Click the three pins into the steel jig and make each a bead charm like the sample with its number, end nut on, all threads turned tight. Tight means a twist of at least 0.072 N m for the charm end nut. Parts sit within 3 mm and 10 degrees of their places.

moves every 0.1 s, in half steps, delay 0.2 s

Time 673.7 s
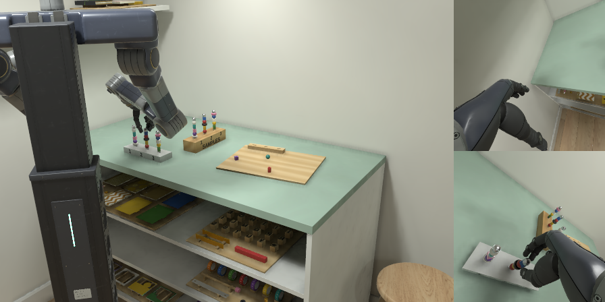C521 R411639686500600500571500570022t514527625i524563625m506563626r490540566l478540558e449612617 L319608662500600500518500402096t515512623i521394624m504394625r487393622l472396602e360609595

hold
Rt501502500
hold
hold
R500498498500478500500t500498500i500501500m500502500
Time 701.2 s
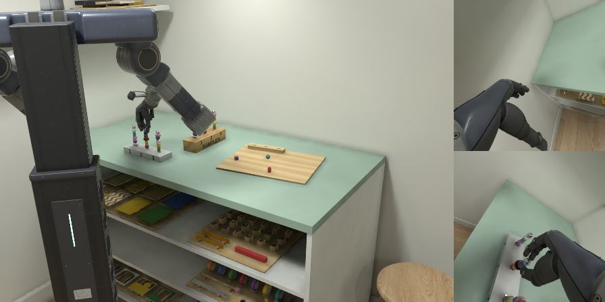C521 R412640686501600500431501573020t515529625i524564626m506564626r490540566l479539560e475605608 L319608662500600500518500402096t515512623i521394624m504394625r487393622l472396602e360608595

R498496500500448502500e498470539
R498496498500478502500
hold
Rt500502500i500498500m500498500
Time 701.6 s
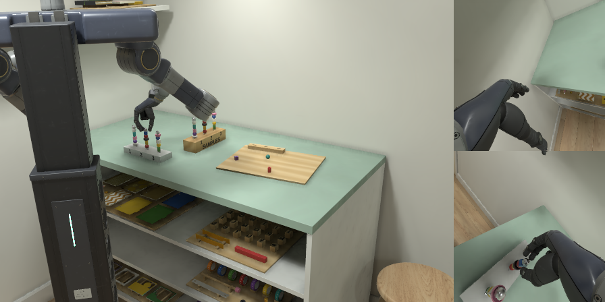C521 R412639687500600500403500525021t515529625i524564626m506564626r490540566l479539560e477596618 L319608662500600500518500402096t515512623i521394624m504394625r487393622l472396602e360608595

Rt500506500i500494500m500494500
hold
Rt500505500i500494500m500494500
Rt500505500i500494500m500494500
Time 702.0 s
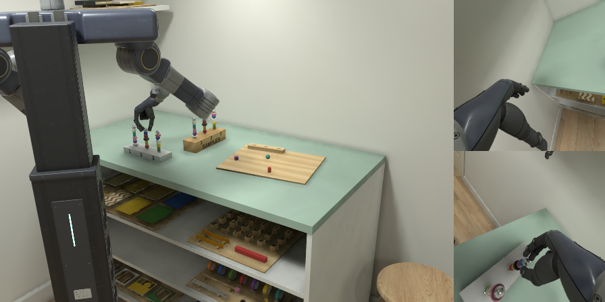C521 R412639687500600500403500523016t515531625i524562626m506562626r490540566l479539560e477596619 L319608662500600500518500402096t515512623i521394624m504394625r487393622l472396602e360608595

Rt500500499i500499499m500494499
Rt500504498i499497498m500498498
Rt501511497i499495498m500497497r500500498l500501498
Rt501513496i499494498m500497497r500500497l501500497
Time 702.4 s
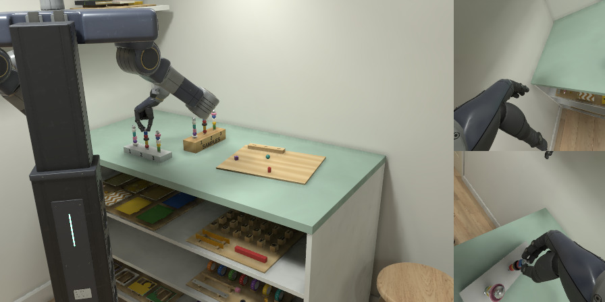C521 R412639687500600500403500523008t515533625i524557626m506556627r490540566l479539560e477596619 L319608662500600500518500402096t515512623i521394624m504394625r487393622l472396602e360608595

Rt501512497m500496498l501500497
Rt500510497r500500497l501500497
Ri498494498m500495498r500500497
Rt501511497l500500498
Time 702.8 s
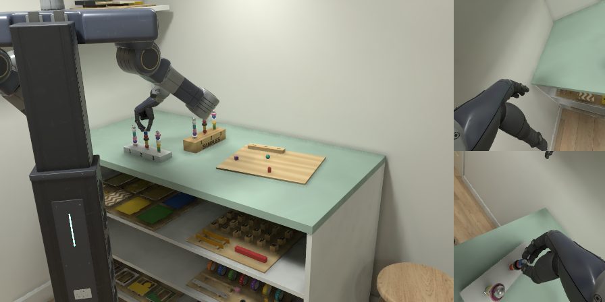C521 R412639687500600500403500523006t516535624i524557625m506556625r490540563l479539557e477596619 L319608662500600500518500402096t515512623i521394624m504394625r487393622l472396602e360608595

Rr500500497l500500498
hold
Ri499493498r500501497l500501498
R499498496502520500500t501516494i498491497m499493497l500501498
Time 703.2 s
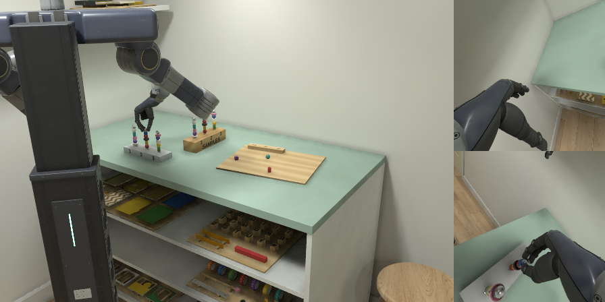C521 R412639687500600500403500523007t515535624i524557626m507556625r490540560l479539554e477596619 L319608662500600500518500402096t515512623i521394624m504394625r487393622l472396602e360608595

R499500496502554498500t502517494i498490497m499492497
R497500496500574500500r499501498l500501499
R497498496500578500500m500492496
R498498498500578500500t505517493m500491495r500501499l500501499
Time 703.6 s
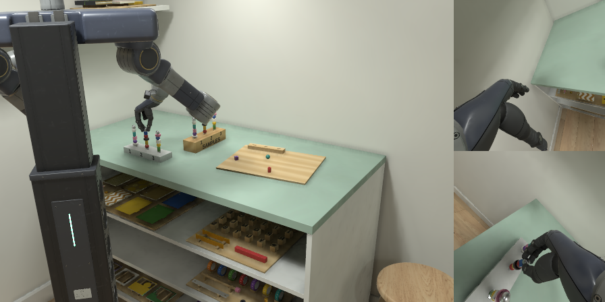C521 R412639687501600500412501548005t514536624i524557626m506556625r490541557l479540552e478599614 L319608662500600500518500402096t515512623i521394624m504394625r487393622l472396602e360608595

R498500498502578500500t507519493i497489496m500490495r500502499
R500498498502558500500t508521491i497488495m499489494e476524487
R500496498500526500500t509521492m499490495
Rt509518493i497489495m499493496
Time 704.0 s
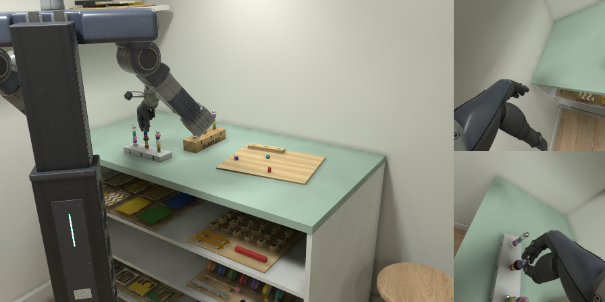C521 R412640687500600500452500588004t511537624i525557626m507555625r490543556l478542551e474607606 L319608662500600500518500402096t515512623i521394624m504394625r487393622l472396602e360608595

Rt509513495m500498499
Rt508513496i496486495m500502502
Rt507511496i496487495m500503502
Rt502505499i498495499m500501501
Rt499500500i499500500m500500499
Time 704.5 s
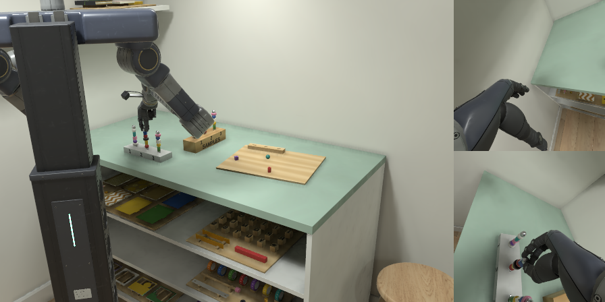C521 R412639687500600500458500591001t514539623i526559626m506550622r490543556l478542551e473608605 L319608662500600500518500402096t515512623i521394624m504394625r487393622l472396602e360608595

Rt499498500i500501500m500502500
Rt499497499i500502499m500503499
Rt500496499i500503499m500505500
Rt501495500i499504499m501510502r500498504l500499503
Rt501496501i498502499m501512503r500499503
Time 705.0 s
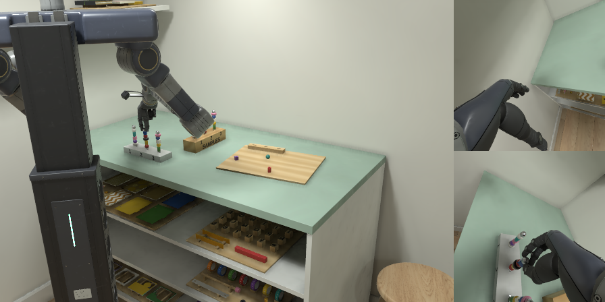C521 R412639687500600500458500591005t513536623i526562626m505551621r490543556l478542551e473608606 L319608662500600500518500402096t515512623i521394624m504394625r487393622l472396602e360608595

Rt502497502i498500500m501510504r500498507l501498506
Ri499499500m500504502r500500504
Rr500500504l500500503
Ri500499500r500500502l500500502
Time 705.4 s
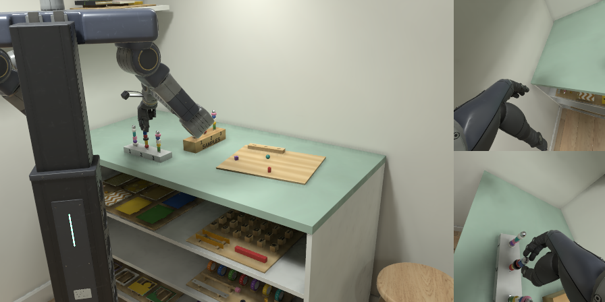C521 R412639687500600500458500591018t514531624i524564626m506564625r490541561l479540556e473608606 L319608662500600500518500402096t515512623i521394624m504394625r487393622l472396602e360608595

Rr500500502l500500502
hold
R497500496r500499501
R495500497t500504500i500497500m500498500r500499501
Rt500506500i500494500m500495500r500499501
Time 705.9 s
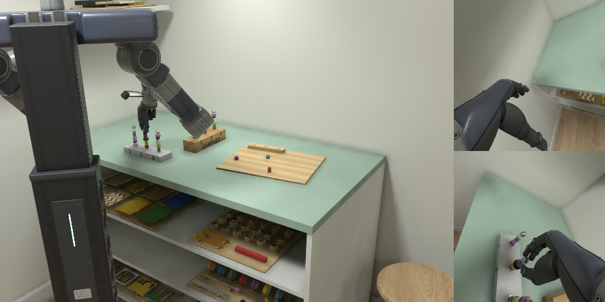C521 R412639687500600500458500591018t515531625i524563626m506564625r490541565l478539559e473608606 L319608662500600500518500402096t515512623i521394624m504394625r487393622l472396602e360608595

Rt500506500i500494500
Rt500506500i500493500m500495500
Rt500501499i499499499m500495500
R500498498t500504499i499497499m500499500
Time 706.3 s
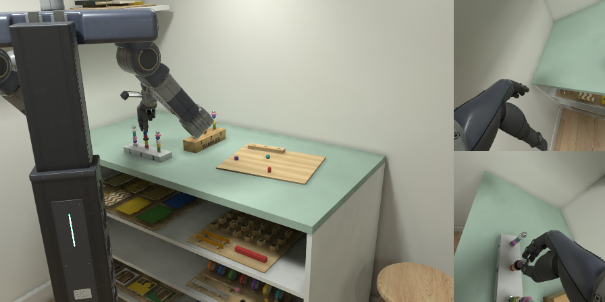C521 R411639687500600500458500591009t515535625i524559626m506559625r490540566l478539559e472608606 L319608662500600500518500402096t515512623i521394624m504394625r487393622l472396602e360608595

Rt501509497i499495498m500498498r500500499l501500499
Rt501512497m500498498r500500497l501500497
Rt501511497i499495498m500497498
Rt501510497r500500497
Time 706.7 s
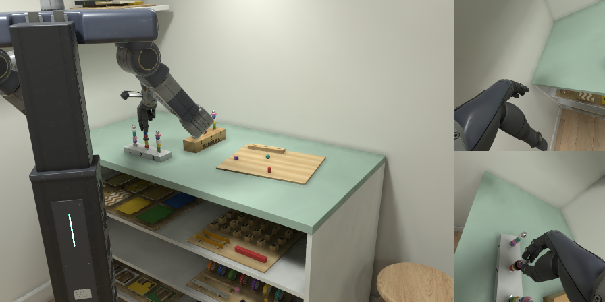C521 R412639687500600500458500591007t515536625i524558626m506558625r490540565l479539559e472608606 L319608662500600500518500402096t515512623i521394624m504394625r487393622l472396602e360608595

Ri498494498m500496498r500500497l500500498
Rl500500498
Rr500500497l500501498
hold
Rr500501497l500501498
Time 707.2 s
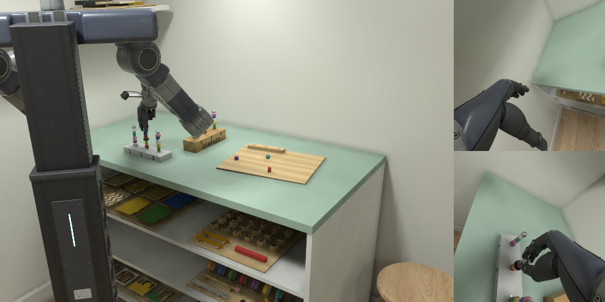C521 R412640687500600500458500591007t515536625i524558626m506558625r490540561l479540555e472608606 L319608662500600500518500402096t515512623i521394624m504394625r487393622l472396602e360608595

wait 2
R499498496r500501499l500501498
hold
Rt501508498i499495499m500497499
Rt501503499i500498499m500499499l500500501
